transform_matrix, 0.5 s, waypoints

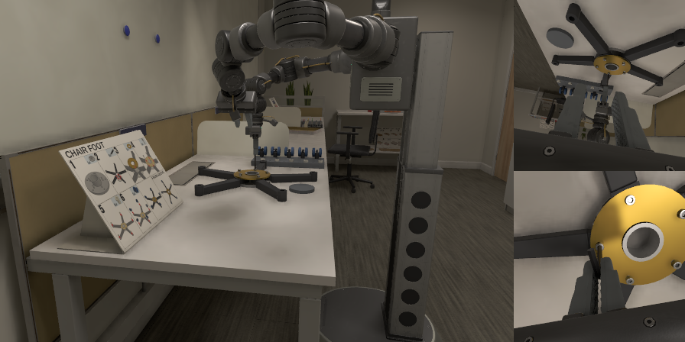R 526 -203 127, 0 0 -100, -19 98 0, 5. L 449 267 306, 0 -71 -71, 100 0 0, 30. Base. Camera 142 1365 429, 23 -94 -24, -97 -24 0
right matrix: -0.982 -0.190 -0.005 0.526 -0.190 0.982 0.002 -0.203 0.004 0.003 -1.000 0.127; gripper: 0.005
left matrix: -0.001 1.000 -0.002 0.449 0.706 -0.001 -0.708 0.267 -0.708 -0.002 -0.706 0.306; gripper: 0.030
base: 0.000 0.000 0.000

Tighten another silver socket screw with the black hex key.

right matrix: -0.820 -0.573 -0.002 0.530 -0.573 0.820 -0.005 -0.199 0.004 -0.003 -1.000 0.141; gripper: 0.000
left matrix: -0.001 1.000 -0.002 0.450 0.707 -0.001 -0.708 0.267 -0.708 -0.002 -0.707 0.306
